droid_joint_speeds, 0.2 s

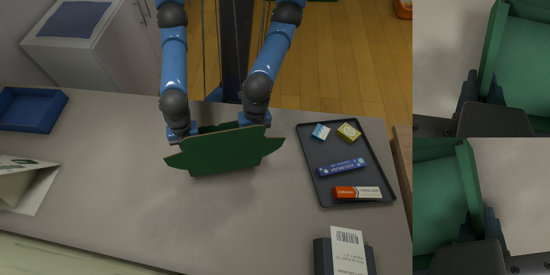R joints -14 25 66 0 -83 -5, 597 -88 54, 13 4 -99, 32 -95 0, 13. L joints -14 11 86 -4 -90 32, 524 125 54, 13 5 -99, 32 -95 0, 13. Torso joints 757. Base. Camera 895 91 719, -46 -16 -87, -17 98 -9

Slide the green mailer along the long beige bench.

[-0.01, -0.01, 0.03, 0.00, -0.01, 0.01, 0.90, 0.00, -0.01, 0.02, 0.00, -0.01, 0.00, 0.90, 0.000, 0.027, 0.264, -0.15]
